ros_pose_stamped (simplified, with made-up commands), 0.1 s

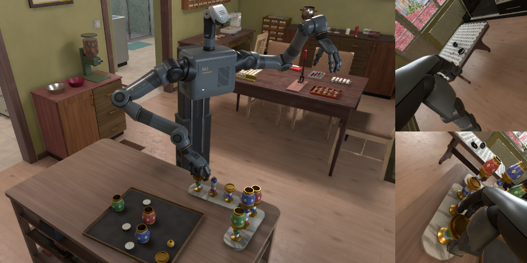R 396 -245 101, 0 -1 -100, 86 51 -1, 58, tips 17 9 123, 27 84 125, 6 84 124, -13 40 66. L 422 461 555, 0 0 -100, -100 0 0, 96, tips 17 13 122, 29 -106 123, 6 -107 125, -18 -107 121. Camera 1442 -857 1020, -76 43 -49, 49 87 2
right_pose: {position: {x: 0.3960, y: -0.2447, z: 0.1013}, orientation: {x: -0.495, y: -0.869, z: 0.004, w: 0.001}}
right_gripper: {position: 0.0584}
right_thumb: {thumb_x: 0.0166, thumb_y: 0.0091, thumb_z: 0.1234}
right_index: {index_x: 0.0269, index_y: 0.0839, index_z: 0.1248}
right_middle: {middle_x: 0.0056, middle_y: 0.0842, middle_z: 0.1244}
right_ring: {ring_x: -0.0131, ring_y: 0.0404, ring_z: 0.0664}
left_pose: {position: {x: 0.4219, y: 0.4613, z: 0.5552}, orientation: {x: -0.707, y: 0.707, z: 0.000, w: 0.000}}
left_gripper: {position: 0.0960}
left_thumb: {thumb_x: 0.0168, thumb_y: 0.0126, thumb_z: 0.1220}
left_index: {index_x: 0.0291, index_y: -0.1060, index_z: 0.1235}
left_middle: {middle_x: 0.0056, middle_y: -0.1069, middle_z: 0.1246}
left_ring: {ring_x: -0.0180, ring_y: -0.1070, ring_z: 0.1210}

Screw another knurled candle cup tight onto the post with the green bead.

right_pose: {position: {x: 0.3977, y: -0.2472, z: 0.1022}, orientation: {x: -0.345, y: -0.939, z: 0.001, w: 0.003}}
right_gripper: {position: 0.0582}
right_thumb: {thumb_x: 0.0164, thumb_y: 0.0088, thumb_z: 0.1235}
right_index: {index_x: 0.0266, index_y: 0.0846, index_z: 0.1248}
right_middle: {middle_x: 0.0056, middle_y: 0.0840, middle_z: 0.1243}
right_ring: {ring_x: -0.0133, ring_y: 0.0402, ring_z: 0.0657}
left_pose: {position: {x: 0.4225, y: 0.4622, z: 0.5546}, orientation: {x: -0.707, y: 0.707, z: 0.000, w: 0.000}}
